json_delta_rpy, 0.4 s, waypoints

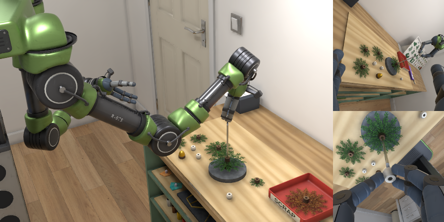R 654 -108 246, -26 12 -96, -69 -72 10, 10, tips 0 -14 145, 12 13 146, -12 12 146. L 448 288 222, 81 -54 -22, -19 -61 77, 126, tips 0 75 145, 12 -74 147, -12 -74 147. Base. Camera -57 -1266 1005, 34 81 -48, 91 -41 -6

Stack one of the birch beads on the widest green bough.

{"right": {"position": {"x": 1.0, "y": -1.5, "z": -89.0}, "rotation": {"roll": -0.1, "pitch": -0.4, "yaw": 0.0}, "grip": 0.00, "thumb": {"thumb_x": 0.0, "thumb_y": 7.1, "thumb_z": -3.3}, "index": {"index_x": 0.0, "index_y": -5.9, "index_z": -2.2}, "middle": {"middle_x": 0.0, "middle_y": -5.9, "middle_z": -2.0}}, "left": {"position": {"x": -0.1, "y": -0.1, "z": 0.1}}, "base": {"forward": 0.1, "left": 0.0, "turn_left": 0.0}}
